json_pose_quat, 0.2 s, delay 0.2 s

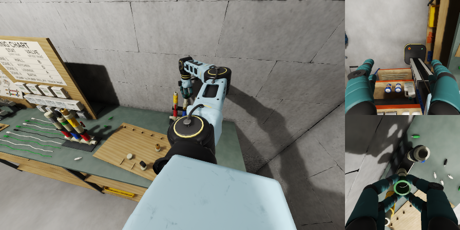R 164 -773 262, -8 -4 -100, -58 81 1, 11, tips 19 -13 130, 19 14 130, -19 7 129, -19 -6 129. L 291 258 446, 0 0 -100, 0 -100 0, 112, tips 19 66 131, 19 -66 131, -19 -66 131, -19 66 131. Base. Head -74 43. Camera 74 -82 715, 20 -71 -68, -96 -27 0
{"right": {"position": [0.164, -0.773, 0.262], "rotation": [0.045, 0.307, -0.951, 0.007], "gripper": 0.011, "thumb": [0.019, -0.013, 0.130], "index": [0.019, 0.014, 0.130], "middle": [-0.019, 0.007, 0.129], "ring": [-0.019, -0.006, 0.129]}, "left": {"position": [0.291, 0.258, 0.446], "rotation": [0.000, -1.000, -0.001, 0.001], "gripper": 0.112, "thumb": [0.019, 0.066, 0.131], "index": [0.019, -0.066, 0.131], "middle": [-0.019, -0.066, 0.131], "ring": [-0.019, 0.066, 0.131]}, "base": [0.000, 0.000, 0.000], "head": [-1.300, 0.747]}

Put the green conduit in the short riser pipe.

{"right": {"position": [0.164, -0.773, 0.248], "gripper": 0.000, "thumb": [0.017, -0.003, 0.125], "index": [0.021, -0.003, 0.121], "middle": [-0.017, 0.005, 0.128], "ring": [-0.017, -0.003, 0.128]}, "left": {"position": [0.292, 0.259, 0.446]}, "head": [-1.297, 0.747]}
